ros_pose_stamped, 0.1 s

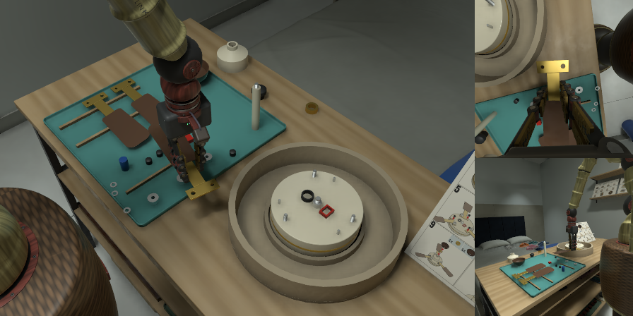R 450 45 116, 0 2 -100, -99 14 0, 27. Base. Camera 135 -542 868, 40 54 -74, 79 -61 -1
pose: {position: {x: 0.4497, y: 0.0450, z: 0.1161}, orientation: {x: -0.655, y: 0.756, z: 0.005, w: 0.006}}
gripper: {position: 0.0273}
base: {forward: 0.0000, left: 0.0000, turn_left: 0.000}

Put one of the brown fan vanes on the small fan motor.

pose: {position: {x: 0.4669, y: -0.0088, z: 0.1207}, orientation: {x: -0.799, y: 0.601, z: -0.001, w: 0.001}}
gripper: {position: 0.0000}
base: {forward: 0.0000, left: -0.0002, turn_left: 0.000}
